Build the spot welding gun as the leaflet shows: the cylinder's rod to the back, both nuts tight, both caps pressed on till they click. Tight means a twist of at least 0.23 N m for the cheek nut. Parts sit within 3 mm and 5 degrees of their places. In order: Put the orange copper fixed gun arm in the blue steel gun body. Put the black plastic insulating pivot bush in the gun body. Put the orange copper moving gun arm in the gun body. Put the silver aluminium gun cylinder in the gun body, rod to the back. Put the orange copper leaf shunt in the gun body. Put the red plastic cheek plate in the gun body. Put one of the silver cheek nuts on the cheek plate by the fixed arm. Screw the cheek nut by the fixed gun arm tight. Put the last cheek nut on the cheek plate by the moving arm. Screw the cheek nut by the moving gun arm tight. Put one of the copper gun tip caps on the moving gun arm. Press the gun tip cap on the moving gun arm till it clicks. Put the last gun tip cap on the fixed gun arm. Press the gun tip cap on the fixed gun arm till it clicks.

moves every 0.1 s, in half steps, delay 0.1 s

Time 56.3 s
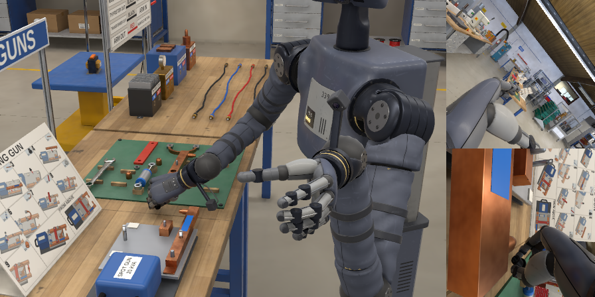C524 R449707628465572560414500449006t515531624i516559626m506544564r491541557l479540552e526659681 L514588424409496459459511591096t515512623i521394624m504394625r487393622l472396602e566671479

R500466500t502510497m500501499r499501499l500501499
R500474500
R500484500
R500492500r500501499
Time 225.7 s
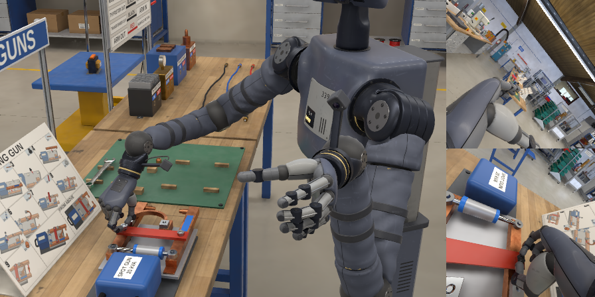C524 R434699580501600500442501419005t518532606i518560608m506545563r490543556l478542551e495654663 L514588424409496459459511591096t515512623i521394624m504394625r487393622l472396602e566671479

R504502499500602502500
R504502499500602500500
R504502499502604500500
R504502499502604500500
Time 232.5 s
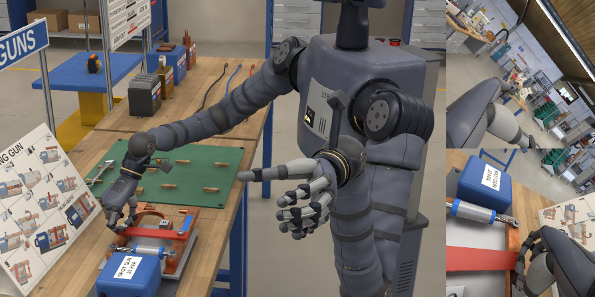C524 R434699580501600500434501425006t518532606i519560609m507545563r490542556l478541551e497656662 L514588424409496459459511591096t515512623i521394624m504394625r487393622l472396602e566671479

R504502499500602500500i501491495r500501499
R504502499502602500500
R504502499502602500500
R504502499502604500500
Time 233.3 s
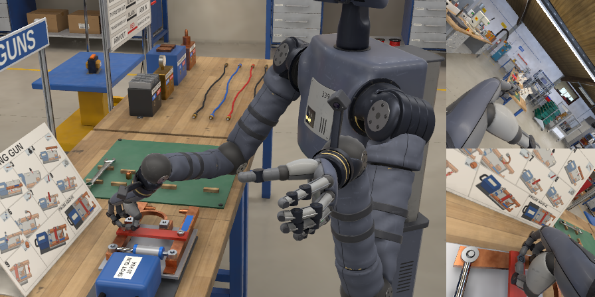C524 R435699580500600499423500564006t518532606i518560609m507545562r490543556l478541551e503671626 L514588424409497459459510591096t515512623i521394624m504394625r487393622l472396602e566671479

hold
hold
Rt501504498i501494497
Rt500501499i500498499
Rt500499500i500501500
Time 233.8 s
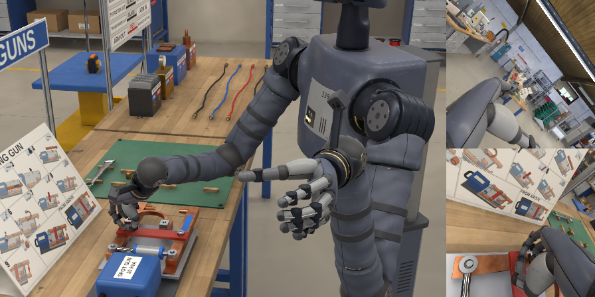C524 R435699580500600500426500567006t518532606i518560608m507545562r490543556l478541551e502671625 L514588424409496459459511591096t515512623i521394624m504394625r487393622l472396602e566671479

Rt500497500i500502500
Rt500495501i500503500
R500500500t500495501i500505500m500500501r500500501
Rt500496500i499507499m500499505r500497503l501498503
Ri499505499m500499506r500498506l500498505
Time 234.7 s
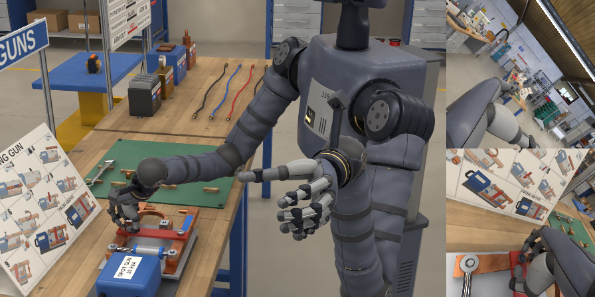C524 R435699580500600500425500566016t518526606i517568607m507544571r490540561l478539556e502671625 L514588424409496459459511591096t515512623i521394624m504394625r487393622l472396602e566671479

R499500502498418500500r500500502e502494592
R499500502500400500500r500500502l501500502
R499500502500398500500r500500502
R500500500498398500500r500500502
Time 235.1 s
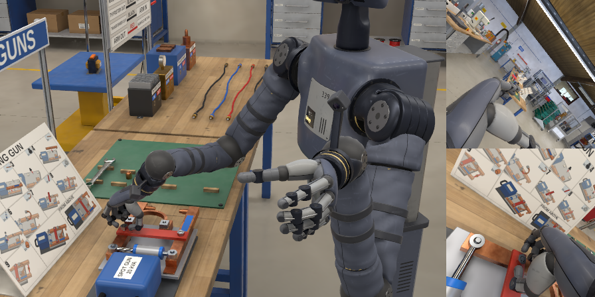C524 R434700580500600501402500522016t517526606i517568607m507543574r490540563l478539557e502670640 L514588424409496459459511591096t515512623i521394624m504394625r487393622l472396602e566671479

R500498498498398499500r500500502l500500501
R499498496498396499500l500500501
R498498499498398500500
R498498500498402500500
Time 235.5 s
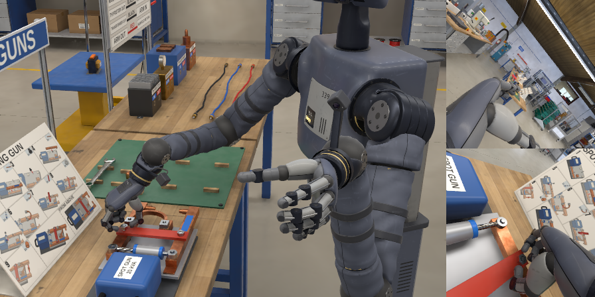C524 R434700579500600501420501440015t517526606i517568607m507543574r490540566l479539559e497658661 L514588424409496459459511591096t515512623i521394624m504394625r487393622l472396602e566671479

R500498498498406499500e456444521
R500498498498408499500e446436505
R498498499498408499500e447448484
R498498499498404499500
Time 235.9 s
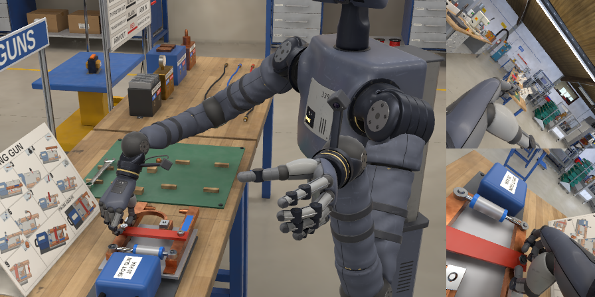C524 R434700579500600502469501405016t517526606i517568607m507543574r490540566l479539559e490648663 L514588424409496459459511591096t515512623i521394624m504394625r487393622l472396602e566671479

R500500498498400499500
R501498498498398499500
R501498498500398498500
R501498498500398500500
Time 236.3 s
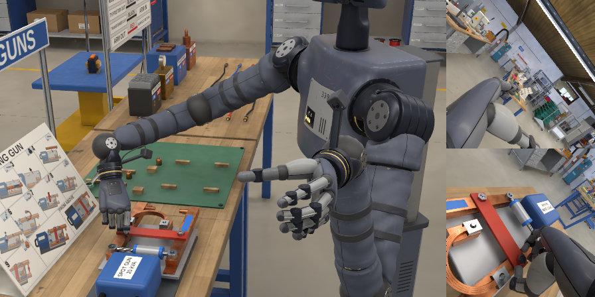C524 R434700579499600500540500409015t517526606i517568607m507543574r490540566l479539559e480644651 L514588425409497459459511591096t515512623i521394624m504394625r487393622l472396602e566671479

R503498497500398500500
R504500499502398500500
R502498500502398500500t500502500i500499500
R502498500502398500500t501505500i501495500
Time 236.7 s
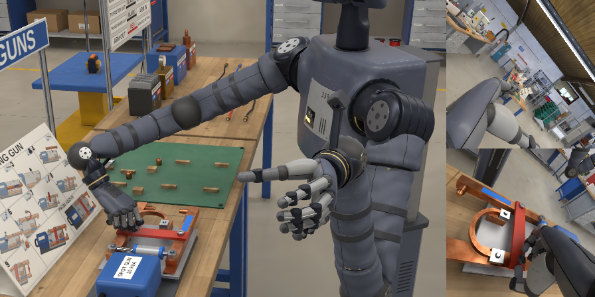C524 R435700579500600499596500470015t517526606i517568607m507543574r490540566l479539559e471636624 L514588424409497459459511591096t515512623i521394624m504394625r487393622l472396602e566671479

R502498500502400501500
R502498501504428501500i500495500
R500498502504468499500i500495500
hold
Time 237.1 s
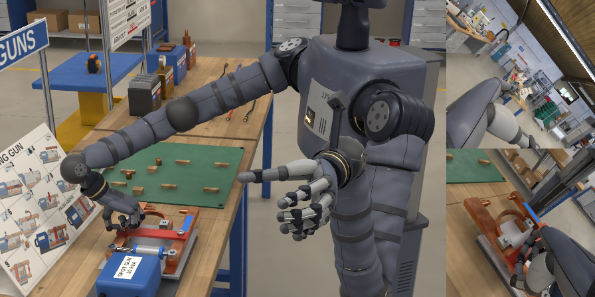C524 R435699579500600500596500530008t518530606i518563608m507543574r490540566l479539559e471633614 L514588424409496459459510591096t515512623i521394624m504394625r487393622l472396602e566671479

Rt500496500i501495500
Rt500498500i500499500
Rt500502499i500497499r500500499
Rt500507498i501495497m500500497r500500497l500500497
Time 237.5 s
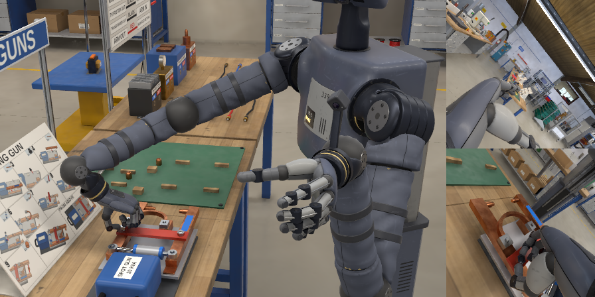C524 R435699579500600500595500531009t518528606i518560608m507543574r490540566l479539559e471633613 L514588424409496459459511591096t515512623i521394624m504394625r487393622l472396602e566671479

R500500500500502500500t500509497i501493496l501500497
R500500500500530500500m500500497r500500497e498496517
R498500499499570502500t501507497i502492496m500500497r500500497l501501498
R498500499500594502500m500500497l500500498
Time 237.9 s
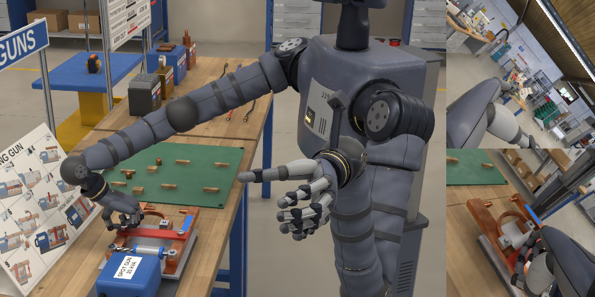C524 R435699579500600500599500515005t517532606i518560608m507543571r490540563l479539557e471633618 L514588424409497459459511591096t515512623i521394624m504394625r487393622l472396602e566671479

R498500500500602500500m500500497r500500497l500500498
R499502502498602499500m500500497r500500497l500500498
R499502502498602500500e528534606
R500502502500602500500m500500497r500501497l500501498
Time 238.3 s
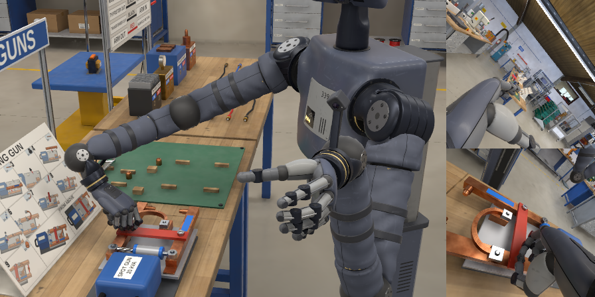C524 R434699578500600500582500443005t518532606i519560608m507544567r491540559l479540554e474640637 L514588424409497459459511591096t515512623i521394624m504394625r487393622l472396602e566671479

R500502502500602500500
R500502502498602500500
R503502503498602500500m500501498r499501499l500501499e544512590
R503502503500600500500
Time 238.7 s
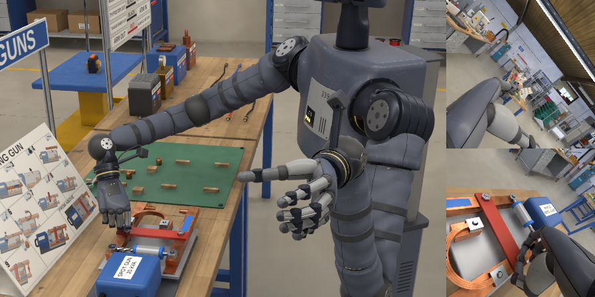C524 R434700579500600501529500404005t518532606i519560608m507544564r491541557l479540552e481645652 L514588424409496459459511591096t515512623i521394624m504394625r487393622l472396602e566671479

R504502501500596500500e551532548
R504502499500596502500r500501499l500501499e565568515
R504502499500596502500e563572495
R504502499500598502500
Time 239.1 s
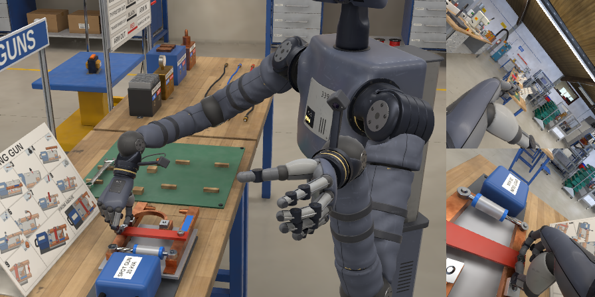C524 R434700579501600500450500413005t518532606i519560608m507545563r490542556l478542551e495655662 L514588425409496459459511591096t515512623i521394624m504394625r487393622l472396602e566671479

R504502499500600502500
R504502499502602501500
R504502499502602500500
R503502497502602500500
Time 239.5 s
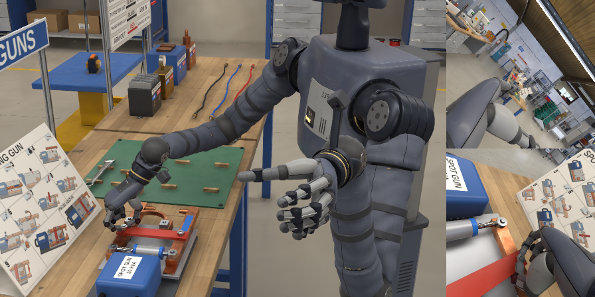C524 R434700580500600500408500461005t518532606i519560608m507545563r490542556l478542551e501663656 L514588425409496459459511591096t515512623i521394624m504394625r487393622l472396602e566671479

R503502497502602500500
R503502497502602501500
R503502497502602500500e495508392
R503500495502580500500
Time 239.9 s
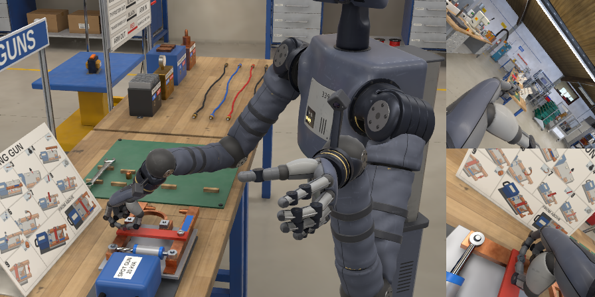C524 R435700580500600499410500544005t518532606i519560608m507545563r490542556l478542551e504672630 L514588424409496459459511591096t515512623i521394624m504394625r487393622l472396602e566671479

R501500496504540499500
hold
hold
hold
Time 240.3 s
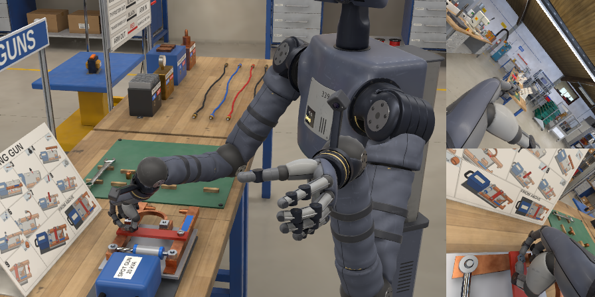C524 R435700580500600500426500567005t518533606i519560608m507545563r490542556l478542551e503671624 L514588424409496459459511591096t515512623i521394624m504394625r487393622l472396602e566671479

Rt501503499i500495498
Rt499500500i500499500
Rt500498500i500501500
Rt500496501i500503500
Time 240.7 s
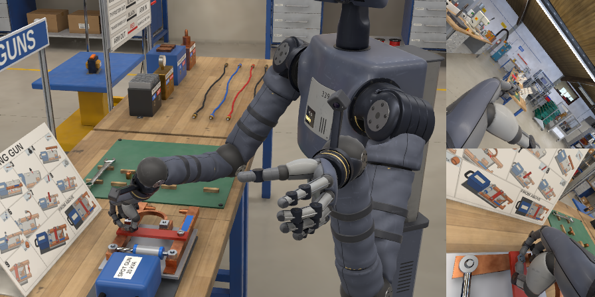C524 R435700580500600500426500567006t517532606i519560608m507545563r490542556l478542551e503671624 L514588424409496459459511591096t515512623i521394624m504394625r487393622l472396602e566671479

Rt500496500i500504499
Rt500495500i499507499m500499503r500499502l500499501
Rm500499506r500497503l501498505
Ri499503500r500498506l500498503
